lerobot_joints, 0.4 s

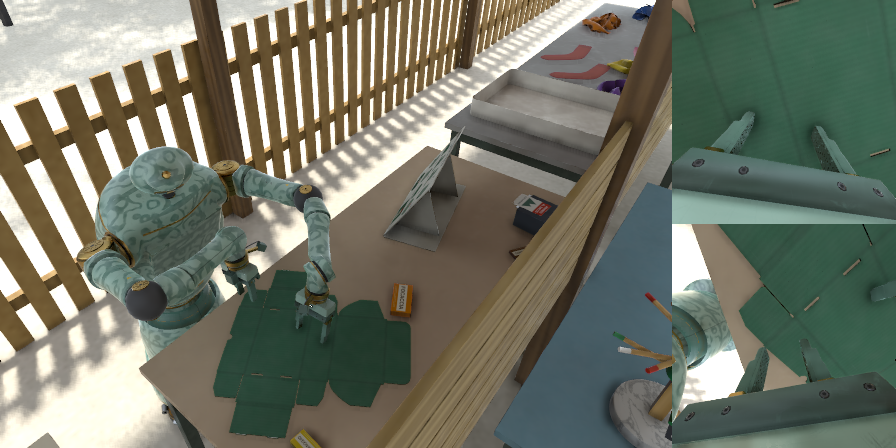R joints 125 14 -96 116 -113 99 -19, 433 -3 72, 10 0 -100, 100 0 10, 44. L joints 113 15 -100 66 -98 84 -65, 650 31 17, 0 -27 -96, -100 -1 0, 80. Torso joints 140. Base. Camera 1260 -621 1178, -47 60 -65, 80 59 -3
{"right_j1.pos": 124.7, "right_j2.pos": 14.1, "right_j3.pos": -95.9, "right_j4.pos": 116.3, "right_j5.pos": -113.4, "right_j6.pos": 99.1, "right_j7.pos": -19.2, "right_grip.pos": 40, "left_j1.pos": 112.7, "left_j2.pos": 14.5, "left_j3.pos": -99.8, "left_j4.pos": 66.3, "left_j5.pos": -97.6, "left_j6.pos": 84.3, "left_j7.pos": -64.9, "left_grip.pos": 73, "t1.pos": 140.2, "forward.pos": 0.0, "left.pos": 0.0, "turn_left.pos": 0.0}

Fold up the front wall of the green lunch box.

{"right_j1.pos": 123.8, "right_j2.pos": 19.8, "right_j3.pos": -98.7, "right_j4.pos": 118.7, "right_j5.pos": -112.6, "right_j6.pos": 96.1, "right_j7.pos": -31.7, "right_grip.pos": 40, "left_j1.pos": 113.5, "left_j2.pos": 15.2, "left_j3.pos": -99.7, "left_j4.pos": 68.9, "left_j5.pos": -99.1, "left_j6.pos": 83.5, "left_j7.pos": -57.1, "left_grip.pos": 73, "t1.pos": 140.0, "forward.pos": 0.1, "left.pos": 0.0, "turn_left.pos": 0.0}
